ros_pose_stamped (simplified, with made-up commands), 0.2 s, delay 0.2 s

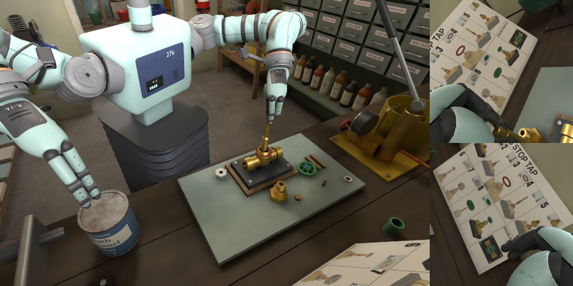R 393 -407 294, 0 0 -100, 100 0 0, 81, tips 13 -10 103, 18 89 104, 3 90 105. L 487 -5 212, 2 -5 -100, -62 78 -6, 0, tips 13 -31 104, 13 -49 106, 6 -37 55. Base. Camera 679 -439 533, -49 58 -66, 77 63 -2
right_pose: {position: {x: 0.3928, y: -0.4068, z: 0.2944}, orientation: {x: -0.707, y: -0.707, z: 0.000, w: 0.001}}
right_gripper: {position: 0.0806}
right_thumb: {thumb_x: 0.0126, thumb_y: -0.0103, thumb_z: 0.1033}
right_index: {index_x: 0.0178, index_y: 0.0890, index_z: 0.1043}
right_middle: {middle_x: 0.0034, middle_y: 0.0896, middle_z: 0.1053}
left_pose: {position: {x: 0.4872, y: -0.0052, z: 0.2119}, orientation: {x: -0.330, y: 0.944, z: -0.029, w: 0.003}}
left_gripper: {position: 0.0000}
left_thumb: {thumb_x: 0.0126, thumb_y: -0.0307, thumb_z: 0.1044}
left_index: {index_x: 0.0132, index_y: -0.0486, index_z: 0.1056}
left_middle: {middle_x: 0.0056, middle_y: -0.0367, middle_z: 0.0550}
base: {forward: 0.0000, left: 0.0000, turn_left: 0.000}

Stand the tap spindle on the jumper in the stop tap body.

right_pose: {position: {x: 0.3928, y: -0.4065, z: 0.2945}, orientation: {x: -0.707, y: -0.707, z: 0.000, w: 0.001}}
left_pose: {position: {x: 0.4866, y: -0.0047, z: 0.1927}, orientation: {x: -0.329, y: 0.944, z: -0.029, w: 0.002}}
left_thumb: {thumb_x: 0.0133, thumb_y: -0.0374, thumb_z: 0.1023}
left_index: {index_x: 0.0142, index_y: -0.0406, index_z: 0.1026}
left_middle: {middle_x: 0.0056, middle_y: -0.0377, middle_z: 0.0540}
base: {forward: 0.0000, left: 0.0001, turn_left: 0.000}
